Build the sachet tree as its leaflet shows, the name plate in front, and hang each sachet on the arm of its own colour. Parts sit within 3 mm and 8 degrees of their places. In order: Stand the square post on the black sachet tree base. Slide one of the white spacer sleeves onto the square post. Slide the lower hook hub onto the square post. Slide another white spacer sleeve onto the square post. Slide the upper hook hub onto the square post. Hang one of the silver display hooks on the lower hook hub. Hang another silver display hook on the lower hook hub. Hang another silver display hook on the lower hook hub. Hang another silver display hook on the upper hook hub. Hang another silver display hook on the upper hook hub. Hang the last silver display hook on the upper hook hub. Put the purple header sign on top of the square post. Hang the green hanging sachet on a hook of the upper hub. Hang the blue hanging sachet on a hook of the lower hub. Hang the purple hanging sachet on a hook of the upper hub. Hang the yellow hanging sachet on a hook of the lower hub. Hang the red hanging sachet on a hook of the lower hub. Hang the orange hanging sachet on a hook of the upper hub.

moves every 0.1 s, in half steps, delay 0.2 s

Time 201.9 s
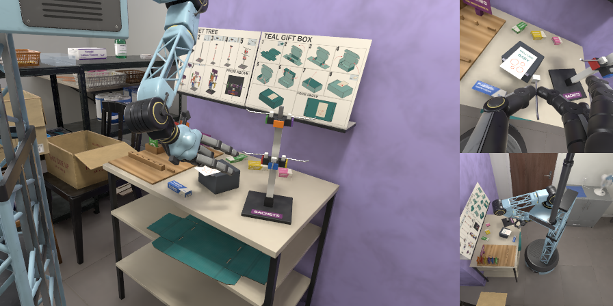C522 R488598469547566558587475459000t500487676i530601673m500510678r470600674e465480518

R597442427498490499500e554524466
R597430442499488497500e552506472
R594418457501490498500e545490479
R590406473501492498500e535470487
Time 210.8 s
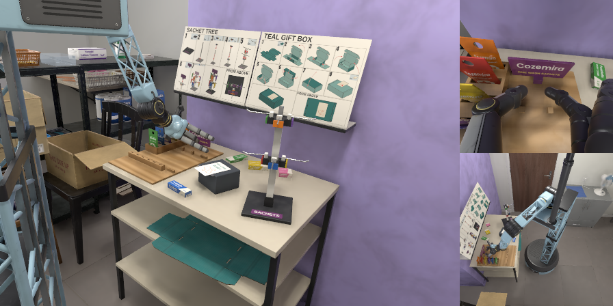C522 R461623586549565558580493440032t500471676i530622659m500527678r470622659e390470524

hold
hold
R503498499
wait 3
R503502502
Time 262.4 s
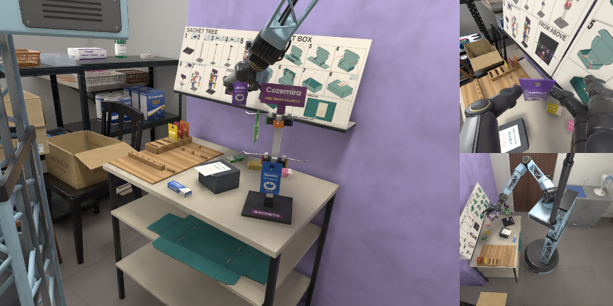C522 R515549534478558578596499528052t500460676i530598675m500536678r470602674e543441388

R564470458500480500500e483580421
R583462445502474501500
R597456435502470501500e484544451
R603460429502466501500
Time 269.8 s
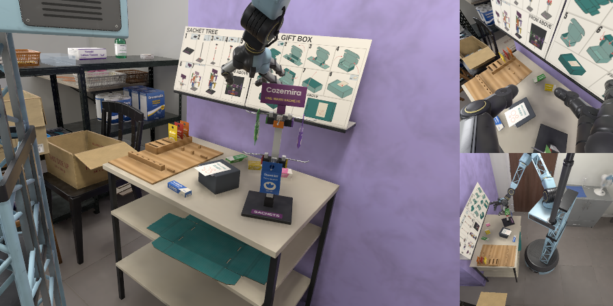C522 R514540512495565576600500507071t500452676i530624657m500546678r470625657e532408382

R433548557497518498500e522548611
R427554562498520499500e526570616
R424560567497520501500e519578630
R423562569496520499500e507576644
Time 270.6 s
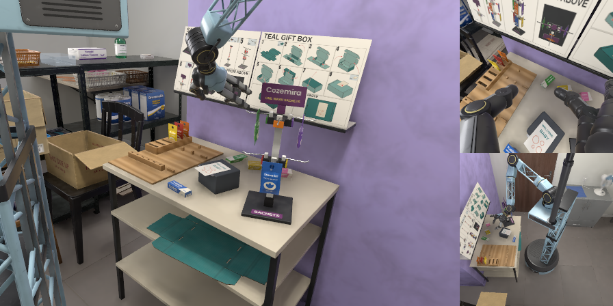C522 R488562536515568572598499481071t500452676i530624657m500546678r470625657e537427432

R413574579497520501500
R412574581497520501500
R414574582500520500500
R414574582500520500500
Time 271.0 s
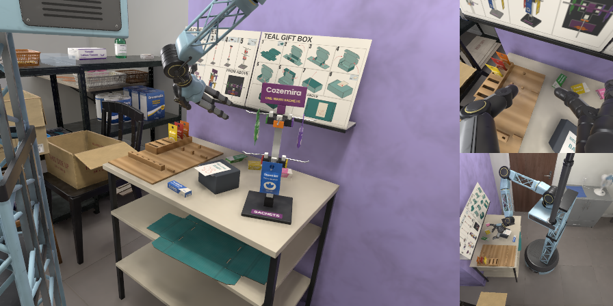C522 R472576551525569569595499468071t500452676i530624657m500546678r470625657e530447461

R415576580499518502500
R417574582499518502500e413600591
R417574582498518499500e406600584
R416574583500518500500
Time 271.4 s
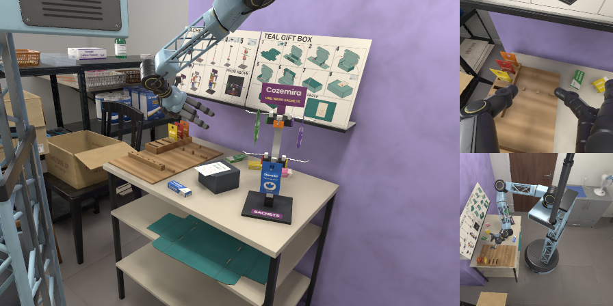C522 R455591568533569564590498456071t500452676i530624657m500546678r470625657e516468484

R420570581500516500500
R425566577499514502500
R437554566499512502500
R457536546502508501500
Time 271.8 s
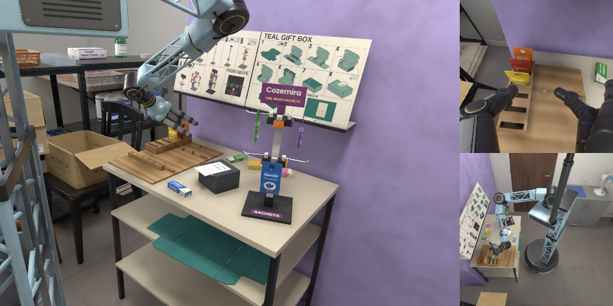C522 R439606583541570559583497445071t500452676i530624657m500546678r470625657e496486499

R478518526502504501500
hold
R499500502
hold
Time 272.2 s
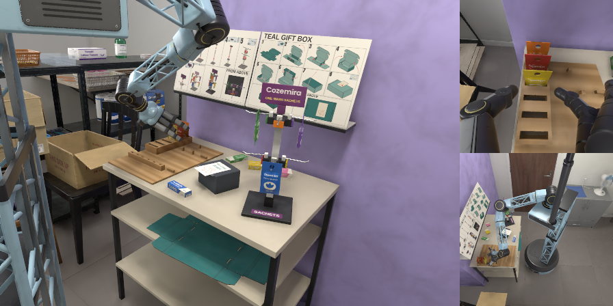C522 R431613592544570556580497440071t500452676i530624657m500546678r470625657e482495506

hold
R503504502
R507508507
R513518516
R517526521499500502500
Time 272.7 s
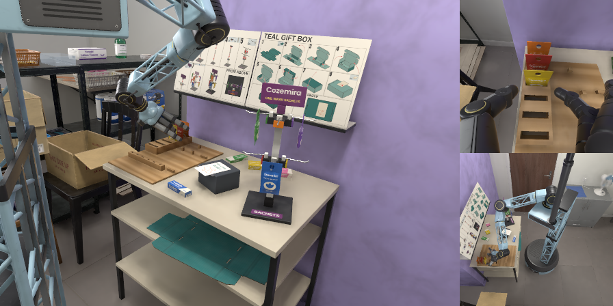C522 R431613592543570557580498441071t500452676i530624657m500546678r470625657e482496506

R519528522
R518524519
R513520516
R510518514
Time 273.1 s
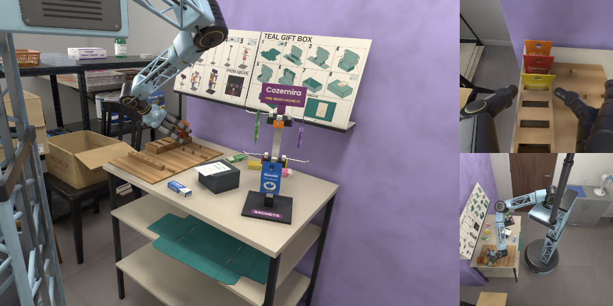C522 R434618595543571556580498441071t500452676i530624657m500546678r470625657e481498506

R508512510
R504506505
hold
hold
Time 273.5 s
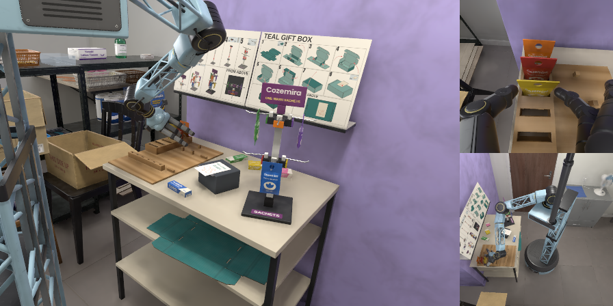C522 R437622599543571556580498441071t500452676i530624657m500546678r470625657e480500506

Rt500502500m500498500
Rt500505500m500495500
hold
Rt500505500m500495500
Rt500505500m500495500
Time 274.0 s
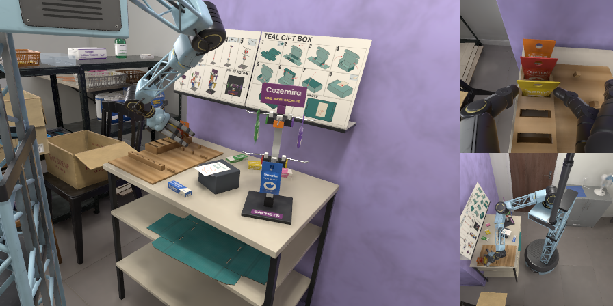C522 R437622599543571556581498441066t500454676i530624657m500544678r470625657e479500506

Rt500505500m500495500
Rt500505500m500495500
Rt500501500m500498500
Rt500503499i500497503m500494499r500497503
Rt500505499i500493506m500490498r500493506
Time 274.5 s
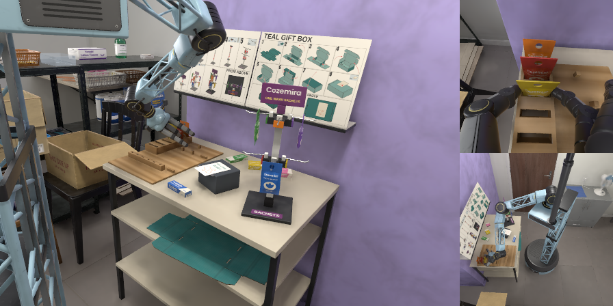C522 R437622599543571556581498441057t500459676i530624657m500539678r470625657e480500506

Ri500493506m500491498
Rt500507499i500492506m500491498r500492506
R500498500i500492506r500492506
R500492500i500492506r500492506
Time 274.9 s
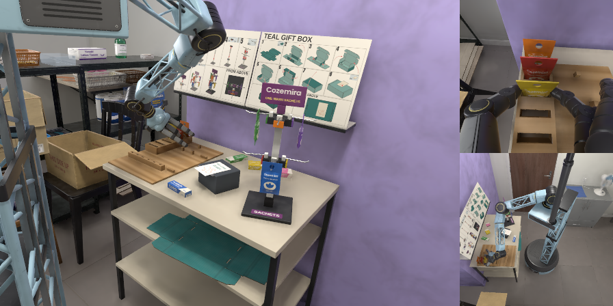C522 R437622599543571556581498441054t500459676i530618662m500537678r470619662e479500506

R500484500i500492505r500492505
R501474498i500492505r500492505
R501468498i500492505m500491499r500492505e514486497
R500462500i500492505r500492505
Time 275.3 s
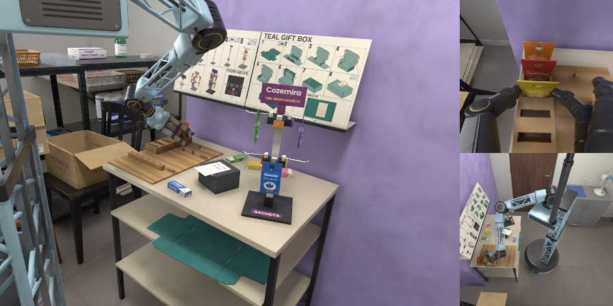C522 R437620599543571556581498441053t500461676i530609669m500537678r470609669e480499506

R503460499i500492504r500492504
R510454492500498500500
R521448480500496500500i500496502r500496502
R539438463500492500500i500496502r500496502
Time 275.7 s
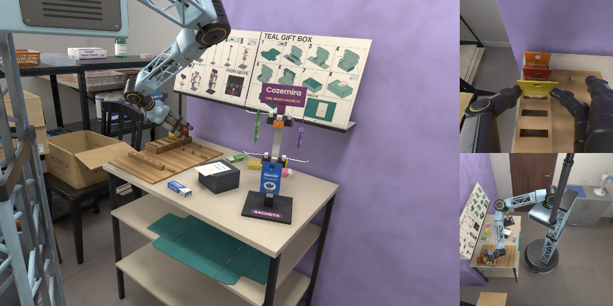C522 R437613598543571556581498441052t500461676i530599674m500536678r470599674e483495506

R554432447500488500500
R571428437500484500500
R578428430500482500500
R585428427500480500500e601414416
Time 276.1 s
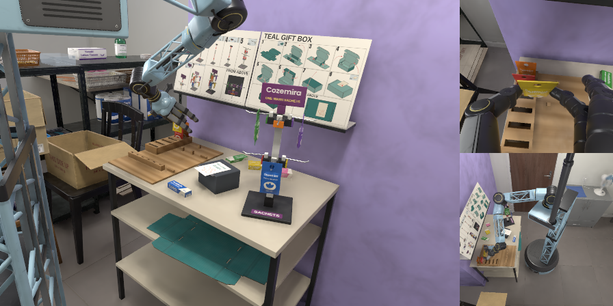C522 R445600591539570559584498446052t500461676i530595676m500536678r470595676e494484501

R586430425499478502500e600412403
R589432425499478502500
R590434423500478500500
R590434426500478500500
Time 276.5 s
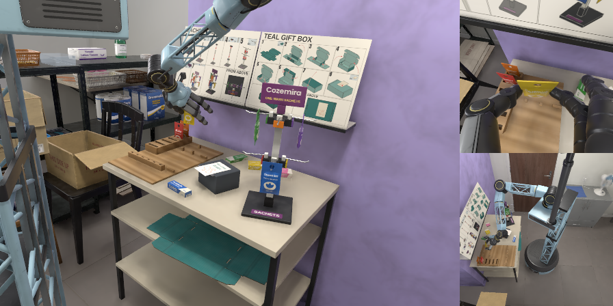C522 R461586576530571564591499459052t500461676i530595677m500536678r470595677e514467485

R592436427500478500500
R595438426499476502500
R595440426499476502500
R595440426500474500500
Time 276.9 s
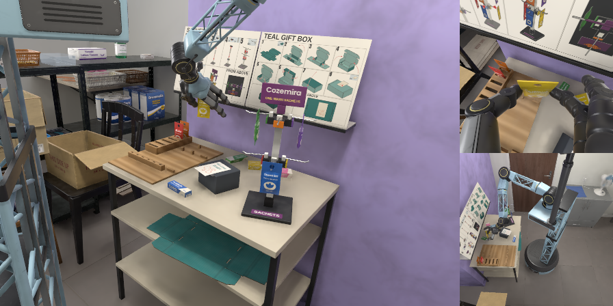C522 R479573562521570568596498473052t500461676i530595677m500536678r470595677e529448463

R597442427500474500500
R599442427502474501500
R599444427501474503500
R600446425499472502500
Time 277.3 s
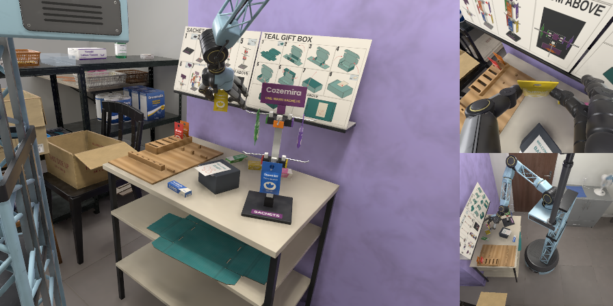C522 R498561547509571570599498490052t500461676i530594677m500536678r470595677e536430437

R601446428500472500500
R603448429502470501500
R605450428502470501500
R608454428502468501500
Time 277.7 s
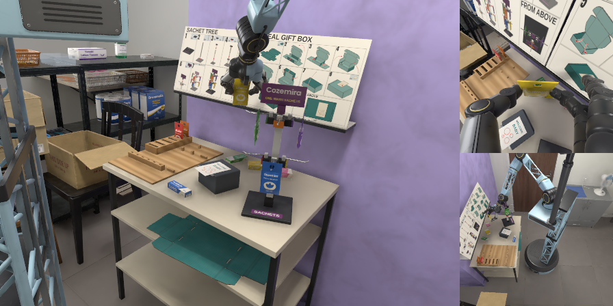C522 R517551533496571570600498508052t500461676i530594677m500536678r470595677e537418409

R607456430500468500500
R608460428501466503500
R608462428501466503500
R612470426502464501500
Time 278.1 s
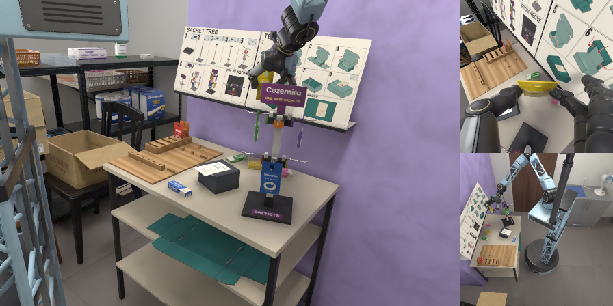C522 R537541518481571568596498529052t500461676i530594677m500536678r470595677e536417386

R612476426500462500500
R610490425500460500500
R608500428500456500500
R602520426500454500500
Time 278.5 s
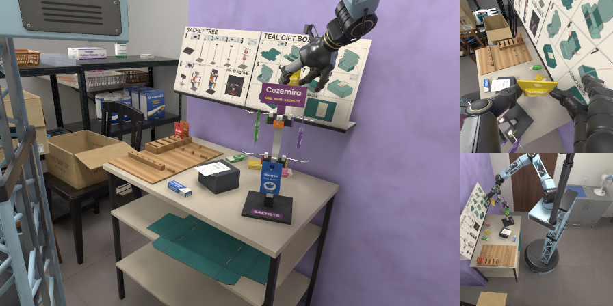C522 R558536502464571561585499552052t500461676i530594677m500536678r470595677e536424374

R594538428499454502500
R577566431499454502500
R559588436500454500500
R538610443500458500500
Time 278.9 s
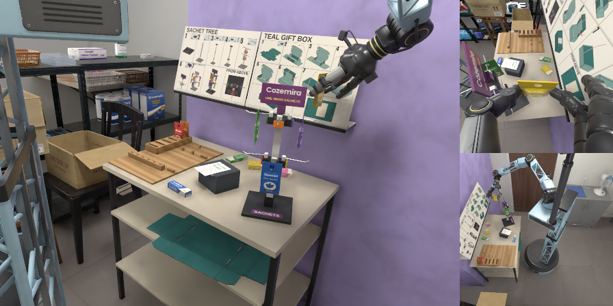C522 R577540487447571547566499575052t500461676i530594677m500536678r470595677e541438378

R519620450498464499500
R500624457498470499500
R488626463498474499500e501592539
R479628467498478499500
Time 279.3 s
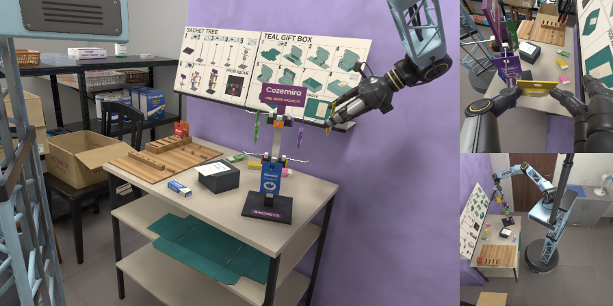C522 R584561475436570532543498590052t500461676i530594677m500536678r470595677e545459391

R474628471498480499500
R470620473498482499500
R471606478498486499500
R478576483498490499500
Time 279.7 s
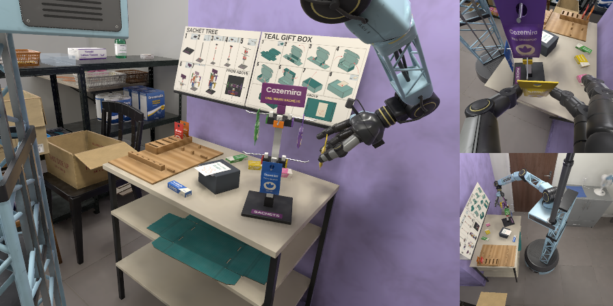C522 R580586468432570522529499596052t500461676i530594677m500536678r470595677e544476397

R487544491
R495518497499498497500
hold
hold
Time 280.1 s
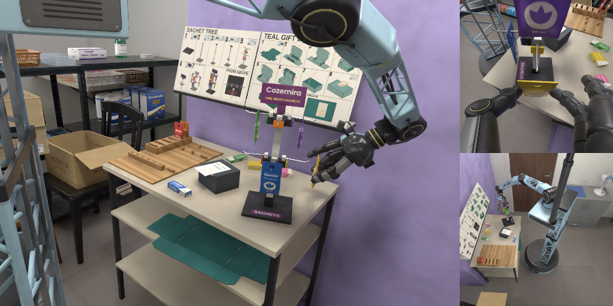C522 R576600465431570517523499597052t500461676i530594677m500536678r470595677e543487402

R500498500
hold
hold
R494498501
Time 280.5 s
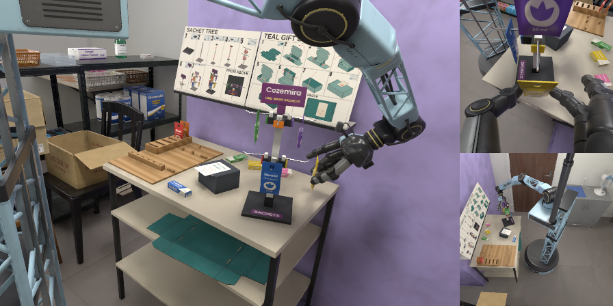C522 R576600465431571517523499597052t500461676i530594677m500536678r470595677e543486401

R489496502
R479492503e503488478
R472490506
R469494506
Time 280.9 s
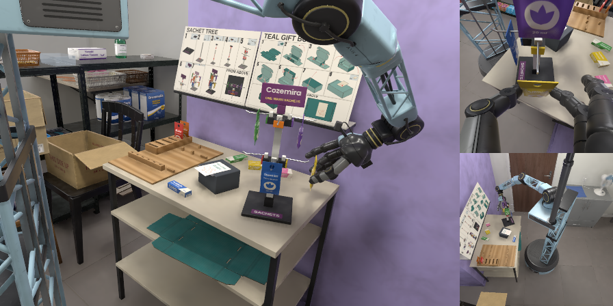C522 R574600465431571517523499597052t500461676i530594677m500536678r470595677e543485400

R469502506
R467508507
R461508508
R463506509
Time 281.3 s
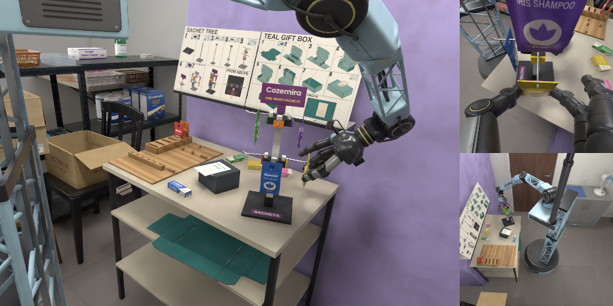C522 R568599467431571517523499597052t500461676i530594677m500536678r470595677e543482396

R467506507
R478504504
R489502502
hold
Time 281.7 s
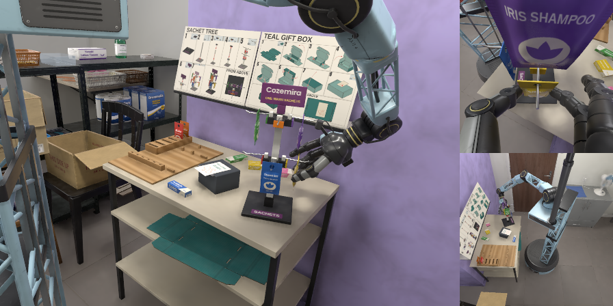C522 R561601468431571517523499597052t500461676i530594677m500536678r470595677e544480393

hold
R500500500
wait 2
Rt500511498i500505498m500483496r500504498e499510494
Rt500519495i500506497m500472491r500505497e496520485
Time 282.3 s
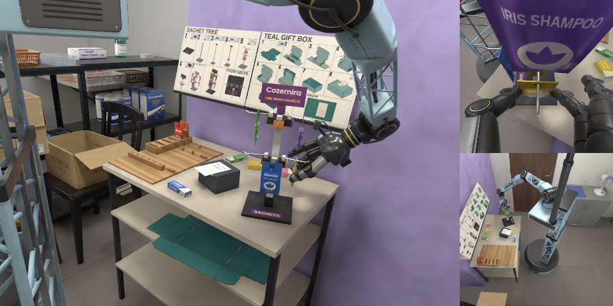C522 R560601468431571517523499597052t500461676i530594677m500536678r470595677e544480393

Rt500524493i500503498m500466488r500503498e493526478
Rt500522494i500499500m500468489r500499500e493530478
Rt500510498m500485496r500499501
Rt500498501i500500501m500501501
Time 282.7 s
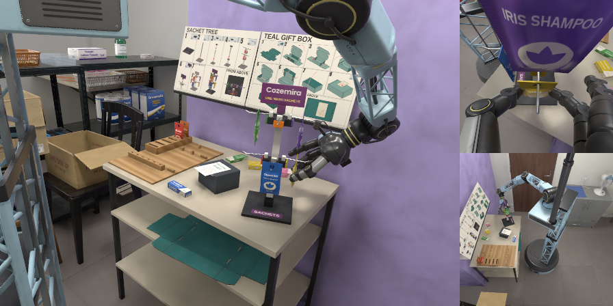C522 R560601468431571517523499597048t500463675i530599674m500534677r470598674e543483390

Rm500502501e503494507
Rt500498500
Rt500498500m500500499
Rt500498499m500501499
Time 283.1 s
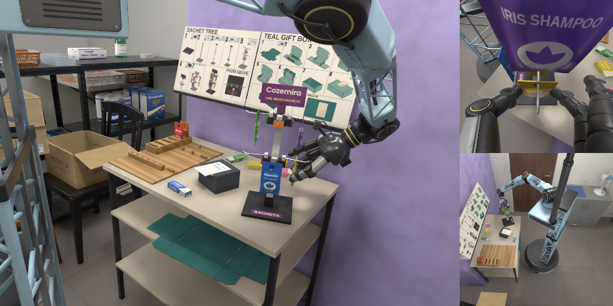C522 R560601468431571517523499597053t500461676i530599675m500537678r470598675e542485389

Rt500494499i500503498m500505499r500503498
R500498500t500491500i500512492m500510500r500515491
R506498499t500492500i500515491m500508500r500517490
R514496497t500496500i500516490m500505500r500516490
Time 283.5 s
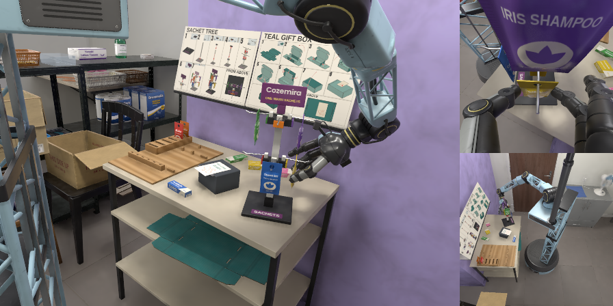C522 R560601468431571517523499597060t500457675i530599675m500540678r470599675e542485389

R525494495t500499500i500515489m500501500r500514490
R534490492i500510492r500510492
R543478490500502500500r500507494
R549460487500508500500i500505496r500503497
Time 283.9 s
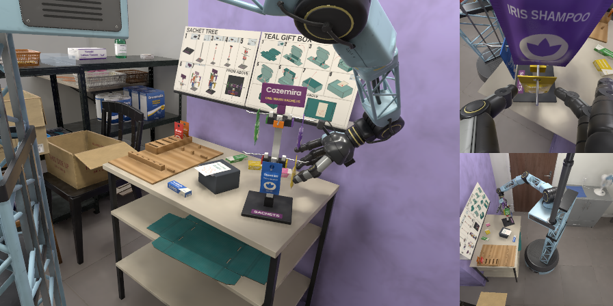C522 R564600468431571517523499597072t500451676i530619662m500546678r470619662e542485390

R551432488501514503500i500504496r500504496
R551408488501520503500
R548390493501526503500e504444455
R543382497502530504500
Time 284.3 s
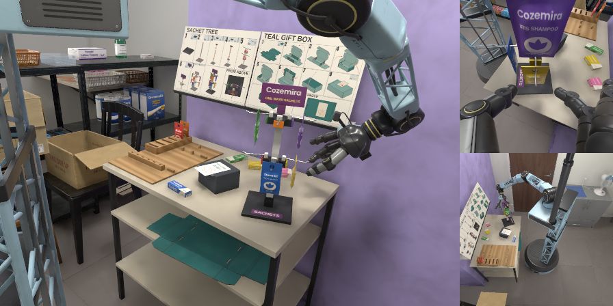C522 R573590466432570522530499596072t500451676i530623659m500546678r470621660e543482390

R534376503503534507500
R528372509503538507500
R517372518504542505500
R508372527504546505500e478420418
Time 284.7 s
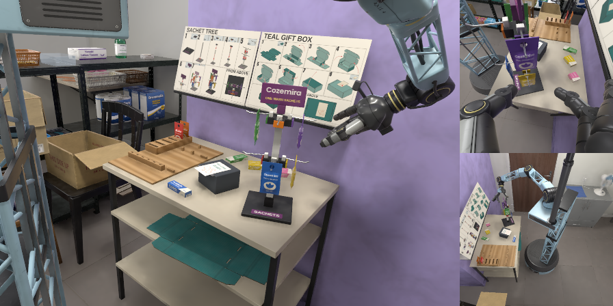C522 R582566466437568537549499587072t500451676i530624657m500546678r470621660e543469380

R493376539506550506500
R477384552507554507500
R457402568508556506500
R441422578509556504500
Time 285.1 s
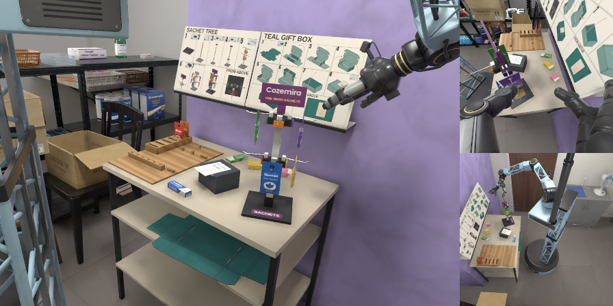C522 R583542473450565557575499567071t500451676i530624657m500546678r470621660e539452365

R428448587509552504500e465440448
R420470588508550503500e473462461
R410490592508546503500r500505496e486482478
R405504593507542500500e496478502
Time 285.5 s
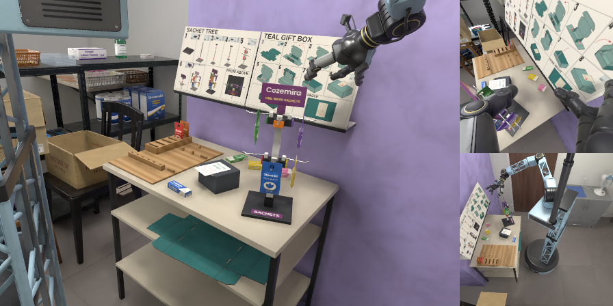C522 R572527489473561574594499535071t500451676i530624657m500546678r470621660e532435353

R400518592507538500500r500503497e509478533
R400528592506534499500e519476561
R400536589504530501500e527480585
R401542588504528501500e533486606
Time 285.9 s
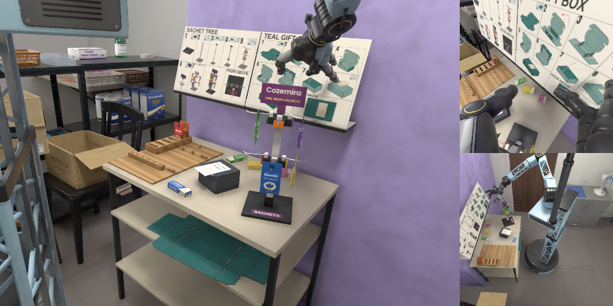C522 R554528507494558581600499508071t500451676i530624657m500546678r470625656e531429354

R401550583503526499500e536500620
R400552582504524498500e536518630
R401556580503522499500e533536638
R402558579501520498500e531554638
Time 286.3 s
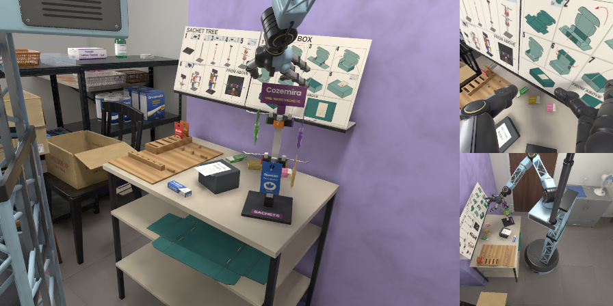C522 R535537524509556583599499489071t500451676i530624657m500546678r470625656e537427373

R403562577501520498500e526572642
R404564575501520498500
R402566574501518498500
R402568574501516498500
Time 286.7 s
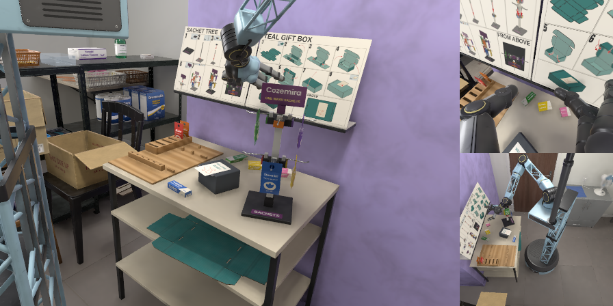C522 R516548539521554581597499475071t500451676i530624657m500546678r470625656e543437399

R403570573501516498500
R405572571501516498500
R406572569501516498500e462624629
R404574568501514498500e452622622
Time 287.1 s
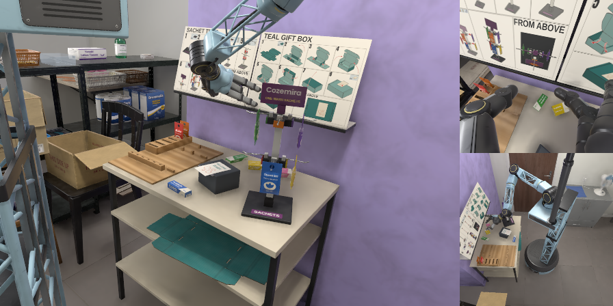C522 R498561554531553579593499464071t500451676i530624657m500546678r470625656e543456427

R405574567501514498500
R405574567503512499500
R405574567503512499500
R406578565501512498500
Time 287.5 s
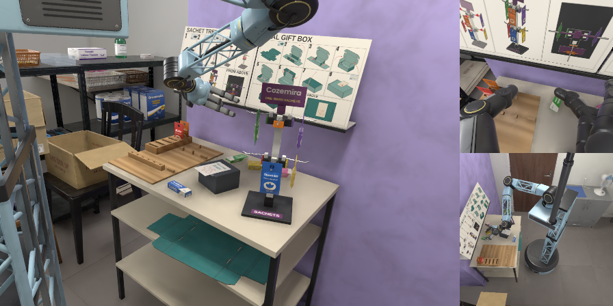C522 R480575567539552576590499455071t500451676i530624657m500546678r470625656e534478451

R407578563501512498500
R407578563501510498500e403596584
R413574558501510498500e401572583
R423566550501508498500e402536589
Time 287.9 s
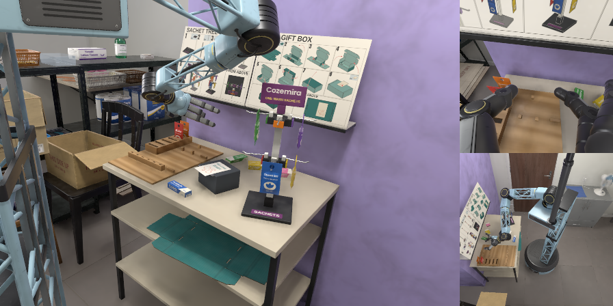C522 R462591580545551573586499448071t500451676i530624657m500546678r470625656e518498472

R431556546503506499500e405504593
R436556539500506500500e402488593
R438556538500506500500e395480593
R441548538500506500500e393478585
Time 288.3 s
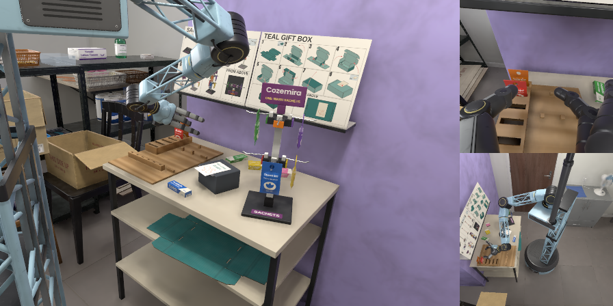C522 R447604590550550571583499444071t500451676i530624657m500546678r470625656e499507489

R455536528e416484562
R473520516e447490537
R489510505497502501500
hold
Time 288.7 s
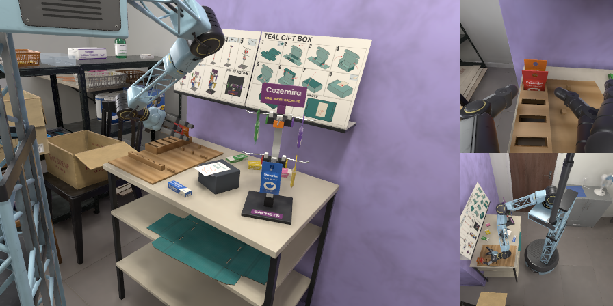C522 R437613597552549570581499441071t500451676i530624657m500546678r470625656e479504505

hold
hold
hold
hold
